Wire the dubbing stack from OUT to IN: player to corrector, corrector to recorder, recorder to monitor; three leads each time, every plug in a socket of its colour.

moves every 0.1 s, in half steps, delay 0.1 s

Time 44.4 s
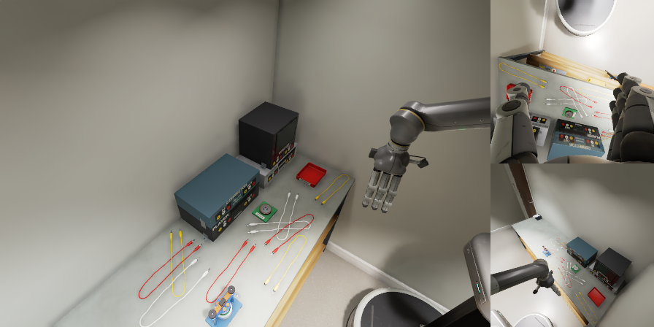C541 R617665400500600500460500408152t500408676i530590678m500590678r470590678e689560343

hold
Ri500503499r500503499
Ri500513494r500513494
Ri500520490r500520490
Ri500527483r500527483
Ri500521485r500521485
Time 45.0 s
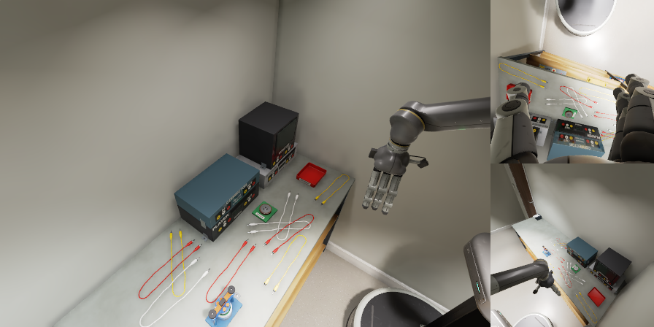C541 R617665400500600500460500408152t500408676i530606671m500590678r470606671e689560343

Ri500514489r500514489
Ri500507494r500507494
hold
hold
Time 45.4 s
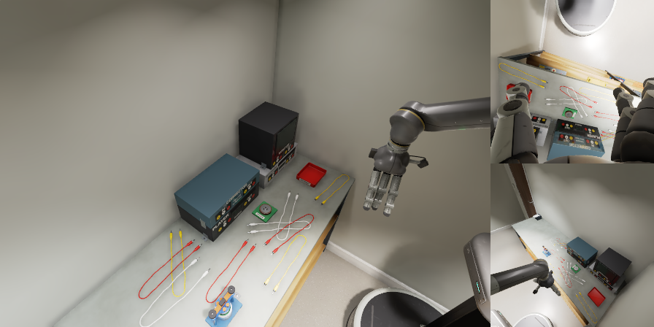C541 R617665400500600500460500408152t500407676i530624657m500590678r470624657e689560343

B503500504
B510500513
B520500527
R494502500 B530501540
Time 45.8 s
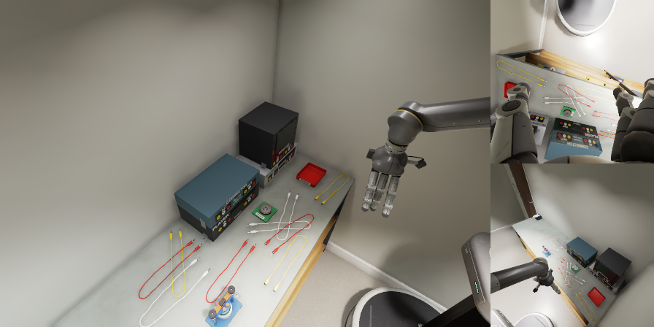C541 R613665398500600500462500407152t500407676i530624657m500590678r470624657e688560343

B538502552
R497500497 B545502560
B550503566
B554504572
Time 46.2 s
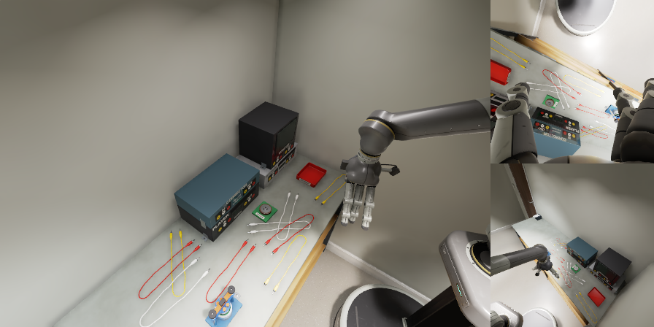C541 R586665386500600500478500402152t500407676i530624657m500590678r470624657e670560344

B555504574
B555504571
B553504569
R500500500 B549503564
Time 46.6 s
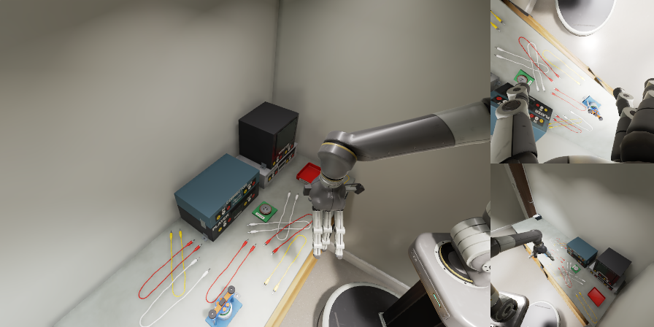C541 R549665358500600500503500400152t500407676i530624657m500590678r470624657e639560338

B543503555
B535502546
B526501535
B517501522
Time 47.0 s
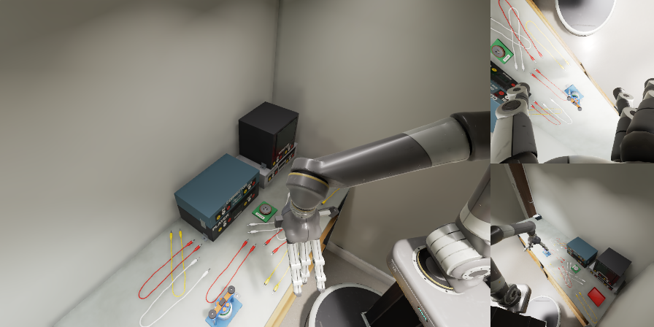C541 R531666338501600500518500402152t500407676i530624657m500590678r470624657e623560332

R503498503 B508501510
hold
hold
hold
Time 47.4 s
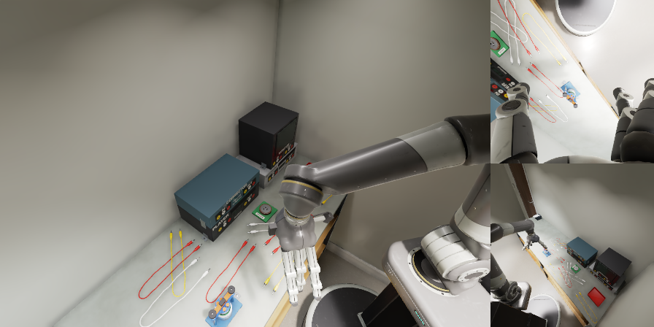C541 R529665336500600500519500402152t500407676i530624657m500590678r470624657e621560331

hold
hold
hold
E499501
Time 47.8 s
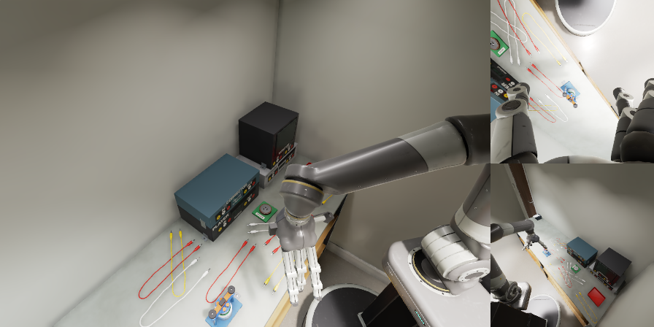C541 R529665336500600500519500402152t500407676i530624657m500590678r470624657e621560331

E484509
E456525
E425543
E405554
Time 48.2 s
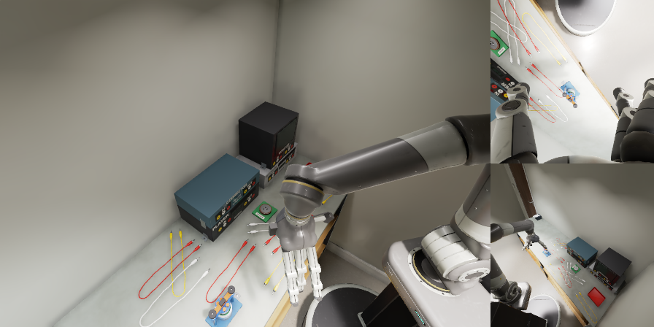C541 R529665336500600500520500402152t500407676i530624657m500590678r470624657e621560331

E405554
E426542
hold
hold
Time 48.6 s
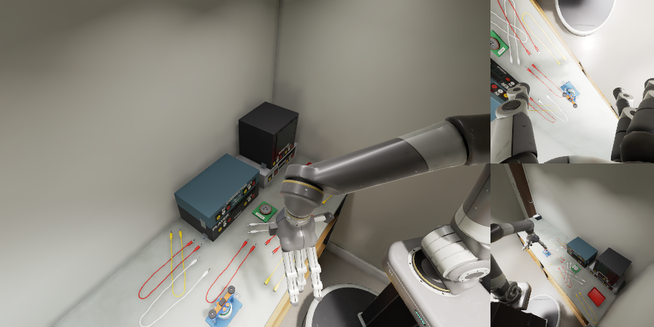C541 R529665336500600500520500402152t500407676i530624657m500590678r470624657e621560331

hold
hold
hold
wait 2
R499512511500512497500t500507500m500493500
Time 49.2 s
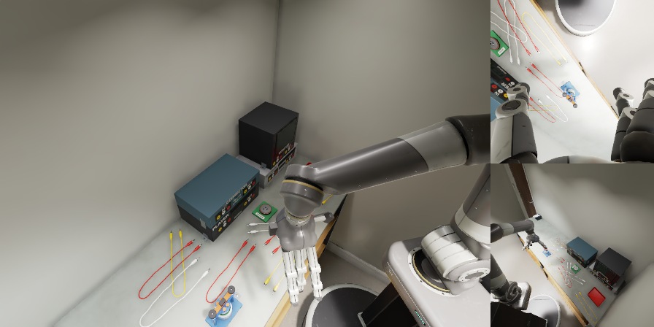C541 R529665336500600500520500402152t500407676i530624657m500590678r470624657e621560331

R500526524500526492500t500512500m500488500
R498542537499538487500t500511500m500489500
R497552545498548486500t500509499m500490499
R499556549497554484500t500507499m500489499
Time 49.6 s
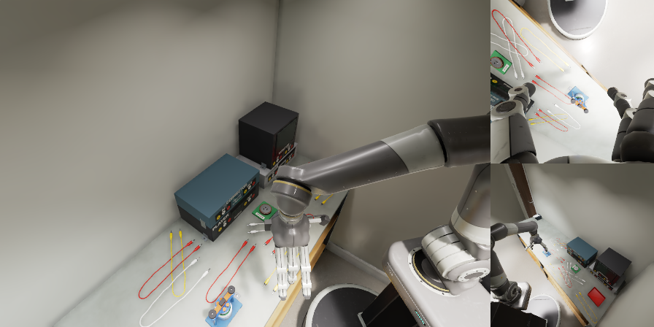C541 R529672342507600499497499400135t500419676i530624657m500578679r470624657e615561331

R501558550494554484500t500507500m500489500
R503560548492552485500t500507500m500488500
R504562550492552485500t500507500m500488500
R507564550490552485500t500508500m500488500
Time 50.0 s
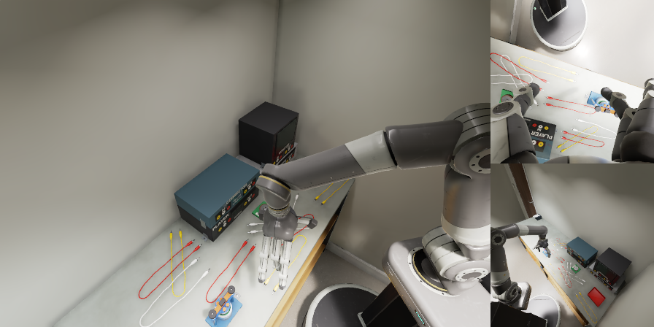C541 R530687354518597487452497412110t500428676i530624657m500561678r470624657e597567335

R509566549488552487500t500508499m500488500
R511568549487552488500t500508500m500488499
R514568549485552489500t500509500m500488494
R517572546484550491500t500510500m500488488
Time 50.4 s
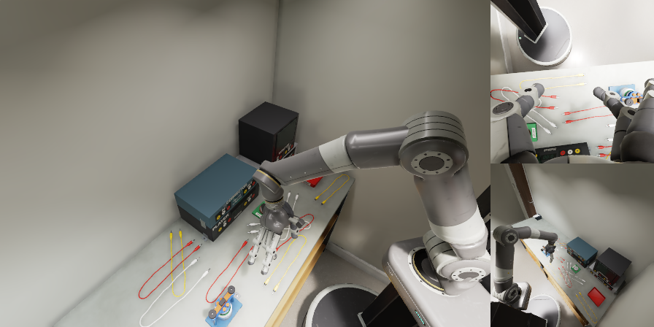C541 R532702364520593469421496439086t500437676i530624657m500546676r470624657e584576344

R517574546482550492500t500510500m500487484
R515572550481552493500t500510499m500489488
R511568554480552496500t500509499m500490494
R507566558482552500500t500511491m500491498
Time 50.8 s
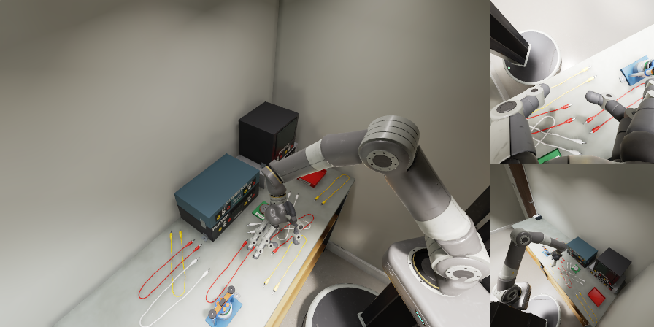C541 R535718375509586450403495475059t500448676i530624657m500531660r470624657e575587359

R502562560483552502500t500512487e482554573
R498558564484552503500t500512484m500495500
R493556565486552505500t500512489m500495500
R492552569485552508500t500509494
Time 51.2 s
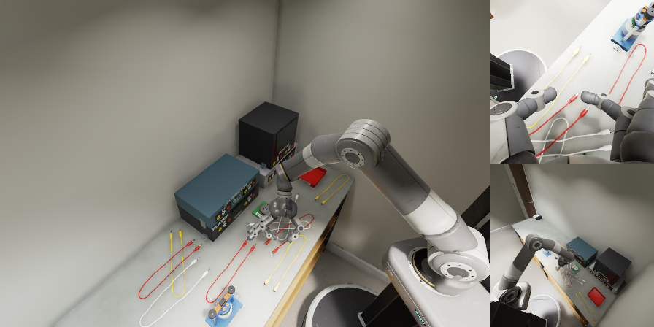C541 R534730386489580440401494510038t500463661i530624657m500524660r470624657e573596371

R487546570487552509500t500507498
R485540561490546509500t500505500
R486532550494538508500t500506501
R489522536497528505500t500506501
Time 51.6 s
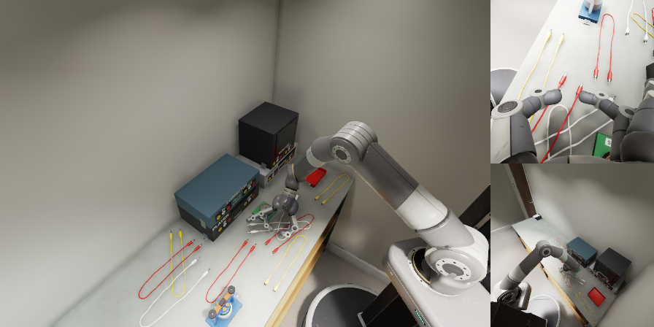C541 R531740401464572441411492545027t500471657i530624657m500521660r470624657e575607386

R490512525498518504500
R494506511500508503500t500501499m500497499
Rt500503498i500495504m500492497r500495504
Rt500500499i500500501m500498499r500500501
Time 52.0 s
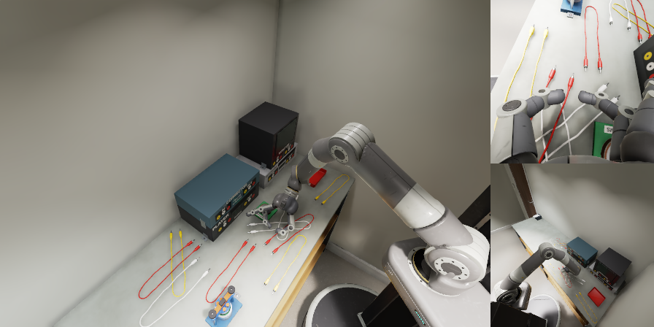C541 R529742405455570445417491555019t500476657i530623658m500518659r470623658e576611391

Rt500501501i500501499m500503501r500501499
R497502497501502501500
R494516487500506500500
R487532477500512500500e484514491
